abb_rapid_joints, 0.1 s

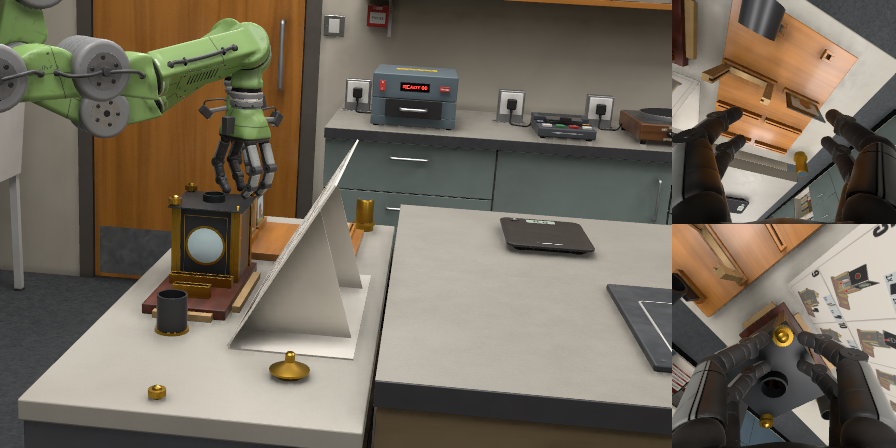R joints -47 32 48 22 135 128 -144, 467 222 170, 0 0 -100, 83 -56 0, 31, tips 19 -23 147, 18 23 147, -18 23 146, -18 -24 146. L joints 39 -12 63 70 60 -144 -48, 439 468 172, 18 8 -98, -38 92 0, 93, tips 18 54 147, 18 -54 146, -18 -54 147, -18 54 147. Torso joints 763. Base. Camera 768 -1437 543, -7 97 -25, 99 9 6
T_ROB_R: MoveAbsJ [-47.3,32.4,48.0,21.7,134.6,127.6,-144.0], vmax, fine, tool0;
T_ROB_R: g_MoveTo 30.6;
T_ROB_R: Set_thumb [18.7,-23.4,146.5];
T_ROB_R: Set_index [18.4,23.2,146.8];
T_ROB_R: Set_middle [-18.4,22.9,146.5];
T_ROB_R: Set_ring [-18.4,-23.7,146.4];
T_ROB_L: MoveAbsJ [38.7,-11.7,63.5,70.3,60.2,-143.9,-47.9], vmax, fine, tool0;
T_ROB_L: g_MoveTo 92.7;
T_ROB_L: Set_thumb [17.9,54.3,146.8];
T_ROB_L: Set_index [18.4,-54.5,146.3];
T_ROB_L: Set_middle [-18.4,-54.5,146.6];
T_ROB_L: Set_ring [-18.4,54.5,146.8];
Set_torso [762.8];
Set_base [0.0,0.0,0.0];

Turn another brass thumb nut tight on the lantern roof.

T_ROB_R: MoveAbsJ [-46.9,32.8,49.0,19.1,135.7,125.8,-157.2], vmax, fine, tool0;
T_ROB_R: g_MoveTo 30.7;
T_ROB_R: Set_thumb [18.7,-23.0,146.5];
T_ROB_R: Set_index [18.4,23.7,146.9];
T_ROB_R: Set_middle [-18.4,22.7,146.5];
T_ROB_R: Set_ring [-18.4,-23.4,146.4];
T_ROB_L: g_MoveTo 93.0;
T_ROB_L: Set_thumb [18.0,54.4,146.8];
T_ROB_L: Set_index [18.4,-54.8,146.3];
T_ROB_L: Set_middle [-18.4,-54.8,146.6];
T_ROB_L: Set_ring [-18.4,54.8,146.8];
Set_base [0.0,-0.1,0.0];
